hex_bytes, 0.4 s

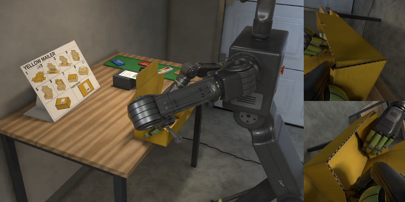R 78 809 1391, -36 88 30, -44 12 -89, 0, tips 15 37 124, 21 50 126, 3 46 123, -11 44 119, -28 49 109. L -11 828 1199, -64 74 21, -44 -13 -89, 44, tips 15 -31 122, 21 -91 127, 4 -90 125, -12 -91 122, -27 -89 109. Base. Camera 1655, 1 48 88, 100 -1 0

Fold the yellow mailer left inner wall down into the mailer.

800800800800800800FFF8008008008008008008008008008008008008008008007FF813806800800800C1480F7A07E37FB8477FB80083D80180182E800801824806800800800
